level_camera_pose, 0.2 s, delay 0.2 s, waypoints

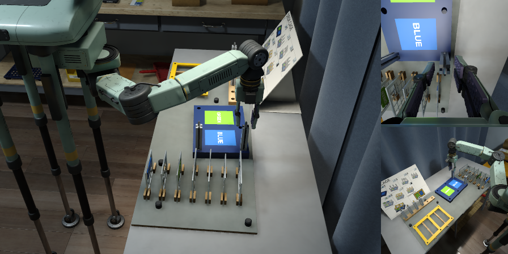R 184 790 1023, 0 100 0, 100 0 -3, 38. Base. Camera 1767, 0 62 78, 100 0 0
R546697506500600500600500497038 B500500500

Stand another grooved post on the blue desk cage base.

R546693526500600500600500497038 B499499500
